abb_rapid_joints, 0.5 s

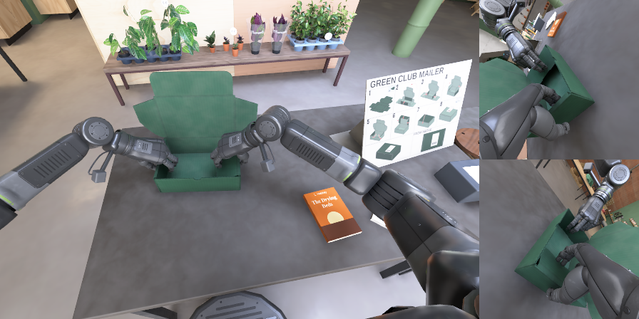R joints 51 30 -54 92 66 -63 -42, 515 -66 62, 26 -3 -97, 13 99 0, 57, tips 15 11 125, 24 84 125, 6 82 125, -10 40 66, -21 39 60. L joints 63 39 -69 76 99 -59 -79, 545 152 47, 28 -4 -96, 13 99 -1, 33, tips 15 -23 125, 24 -70 125, 6 -71 126, -10 -40 66, -21 -39 60. Torso joints 290. Base. Head -10 48. Camera 87 -13 596, 63 -12 -77, -17 -98 1
T_ROB_R: MoveAbsJ [51.1,29.9,-53.8,91.8,66.3,-63.4,-42.1], vmax, fine, tool0;
T_ROB_R: g_MoveTo 57.2;
T_ROB_R: Set_thumb [15.2,11.1,124.6];
T_ROB_R: Set_index [23.7,84.2,125.3];
T_ROB_R: Set_middle [6.4,82.3,125.1];
T_ROB_R: Set_ring [-9.7,40.0,65.7];
T_ROB_R: Set_little [-21.4,39.0,59.6];
T_ROB_L: MoveAbsJ [62.9,38.7,-68.5,76.0,99.0,-58.9,-78.9], vmax, fine, tool0;
T_ROB_L: g_MoveTo 32.6;
T_ROB_L: Set_thumb [15.3,-22.8,124.8];
T_ROB_L: Set_index [24.1,-70.3,125.4];
T_ROB_L: Set_middle [5.9,-70.7,125.6];
T_ROB_L: Set_ring [-9.7,-39.8,65.6];
T_ROB_L: Set_little [-21.1,-39.3,59.8];
Set_torso [290.4];
Set_base [0.0,0.0,0.0];
Set_head [-10.0,48.0];

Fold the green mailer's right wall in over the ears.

T_ROB_R: MoveAbsJ [50.3,29.7,-54.1,90.8,65.9,-62.2,-43.2], vmax, fine, tool0;
T_ROB_R: g_MoveTo 56.8;
T_ROB_R: Set_thumb [15.0,10.7,124.4];
T_ROB_R: Set_index [24.2,83.4,125.3];
T_ROB_R: Set_middle [5.8,82.7,125.1];
T_ROB_R: Set_ring [-9.7,40.0,65.8];
T_ROB_R: Set_little [-21.5,39.5,59.1];
T_ROB_L: MoveAbsJ [62.6,37.9,-69.1,74.3,99.0,-59.5,-79.4], vmax, fine, tool0;
T_ROB_L: g_MoveTo 32.1;
T_ROB_L: Set_thumb [15.1,-22.6,124.5];
T_ROB_L: Set_index [23.4,-71.1,124.9];
T_ROB_L: Set_middle [5.8,-70.6,125.7];
T_ROB_L: Set_ring [-10.0,-40.9,72.7];
T_ROB_L: Set_little [-21.6,-39.4,59.3];
Set_base [-0.1,0.0,0.0];
